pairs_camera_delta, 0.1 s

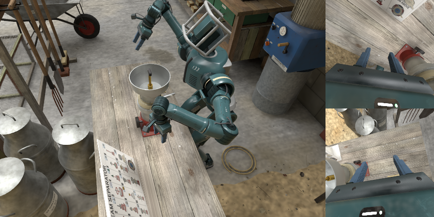R -153 -372 1295, -52 67 52, -26 -71 65, 74. L -13 130 1053, -2 68 74, -56 -62 55, 52. Base. Camera 1854, 1 -68 -74

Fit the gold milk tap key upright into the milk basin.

done
